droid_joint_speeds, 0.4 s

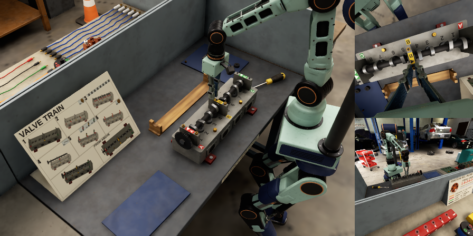R joints 22 6 31 120 -3 56 28, 391 49 175, -2 1 -100, 31 95 0, 9. Torso joints 356. Base. Camera 159 1109 1140, 24 -65 -72, -94 -34 0

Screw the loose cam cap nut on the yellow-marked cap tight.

[-0.18, -0.01, -0.18, 0.00, 0.02, 0.00, 2.08, 1.00, 0.000, 0.000, 0.000, 0.000]
